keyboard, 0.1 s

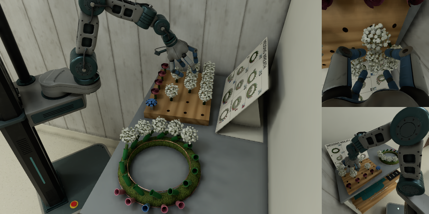R 117 663 1076, 49 86 9, 73 -47 49, 75, tips 0 -47 158, 47 0 157, 0 47 158, -47 0 158. Base. Camera 796, -1 65 76, 100 2 0

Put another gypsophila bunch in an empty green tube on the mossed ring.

> d1 x2 thumb 0 3 0 index -3 0 -1 middle 0 -3 0 ring 3 0 0
